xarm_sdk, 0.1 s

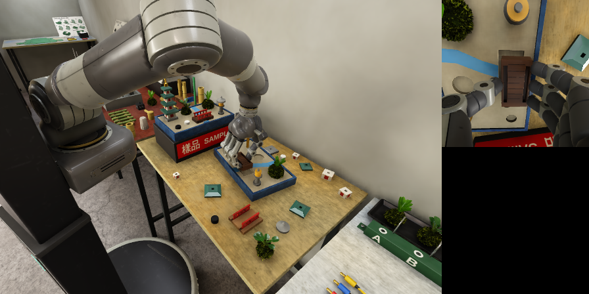R 432 -295 81, -5 4 -100, -86 51 6, 38, tips 0 -31 175, 30 30 178, 0 30 178, -30 30 178. Base. Camera -175 -585 581, 70 44 -56, 54 -84 0
arm.set_servo_cartesian([431.6, -294.8, 80.6, 176.6, 0.3, -120.9])
arm.set_gripper_position(214)
arm.move_thumb(0.0, -31.2, 175.2)
arm.move_index(30.3, 30.3, 177.7)
arm.move_middle(0.0, 30.4, 177.8)
arm.move_ring(-30.3, 30.5, 178.1)
base.move(0.0, 0.0, 0.0)

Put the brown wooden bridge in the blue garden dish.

arm.set_servo_cartesian([436.5, -301.5, 69.5, 177.1, 0.1, -120.8])
arm.set_gripper_position(131)
arm.move_thumb(0.0, -13.5, 169.3)
arm.move_index(30.3, 19.8, 175.3)
arm.move_middle(0.0, 19.8, 175.3)
arm.move_ring(-30.3, 20.0, 175.7)
